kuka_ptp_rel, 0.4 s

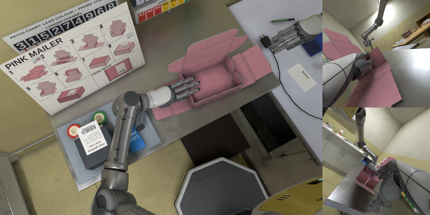R joints 34 70 -46 91 146 -62 -91, 534 -293 122, 1 52 -86, 2 86 52, 84, tips 10 1 134, 25 103 136, 6 98 135, -11 102 131. L joints 22 38 -33 87 112 -61 -81, 530 122 -15, -1 -55 -84, -1 84 -55, 41, tips 30 -104 102, 29 -156 104, 5 -166 110, -19 -156 105. Torso joints 884. Base. Camera 260 298 975, 26 -10 -96, -37 -93 0

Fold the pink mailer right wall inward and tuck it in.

R: PTP_REL {A1 -3.18, A2 -2.26, A3 4.56, A4 -1.89, A5 -1.77, A6 -2.74, A7 0.20}
R: GRIP(54.7)
R: SET_thumb({thumb_x 2.1, thumb_y 13.0, thumb_z -0.4})
R: SET_index({index_x -0.1, index_y -11.7, index_z -0.4})
R: SET_middle({middle_x 0.0, middle_y -13.8, middle_z 0.0})
R: SET_ring({ring_x 0.0, ring_y -14.1, ring_z 0.2})
L: PTP_REL {A1 0.00, A2 0.06, A3 0.01, A4 0.12, A5 0.00, A6 0.02, A7 0.10}
L: GRIP(37.6)
L: SET_index({index_x -0.1, index_y 1.3, index_z 0.5})
L: SET_ring({ring_x -1.1, ring_y -1.1, ring_z -0.8})
